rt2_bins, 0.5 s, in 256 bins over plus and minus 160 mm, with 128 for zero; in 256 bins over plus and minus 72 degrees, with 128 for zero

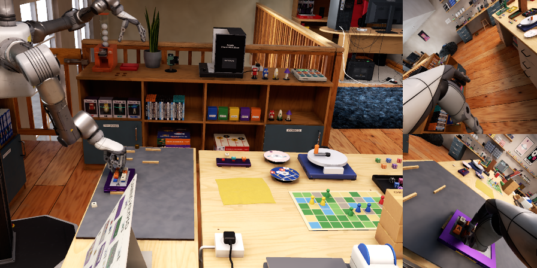R 397 -473 53, 5 -2 -100, 94 -35 5, 4, tips 16 35 134, 17 61 135, 7 49 68, -11 47 60. L 619 213 439, 0 0 -100, -100 0 0, 104, tips 9 10 133, 25 -112 135, 6 -113 135, -11 -113 131. Base. Camera 142 -1939 804, 35 86 -37, 93 -37 4

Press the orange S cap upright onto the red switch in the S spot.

0 127 129 133 128 128 128 250 128 119 130 126 137 131 128 128 128 128 128 128 128 128 128 128 128 128 0 128 128 128 128 128 128 128 128 128 128 128 128 128 128 128
